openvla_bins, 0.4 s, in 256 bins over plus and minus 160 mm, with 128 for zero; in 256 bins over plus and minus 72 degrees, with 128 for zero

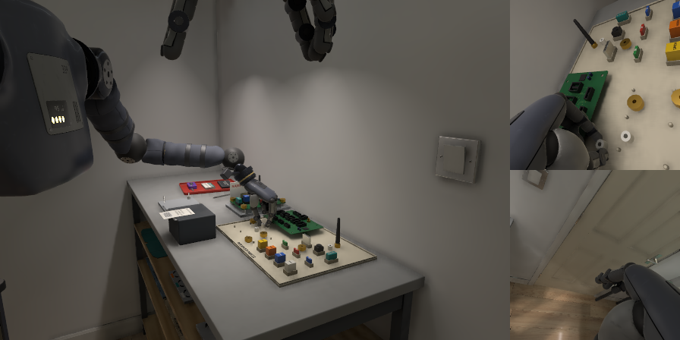R -10 -104 288, 0 98 22, 100 -2 6, 96, tips 15 -12 123, 21 106 124, 4 106 125, -13 107 122, -28 104 102. L 28 164 1083, 1 98 21, -95 -6 32, 2, tips 15 -34 124, 16 -58 126, 7 -44 68, -10 -40 61, -21 -40 55. Base. Camera 414, 0 -98 -21

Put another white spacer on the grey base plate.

128 128 128 128 128 128 255 128 128 128 128 128 128 128 128 128 128 128 128 128 128 128 111 102 135 128 124 127 0 128 128 128 128 128 128 128 128 128 128 127 127 128 128 128 128 128 128
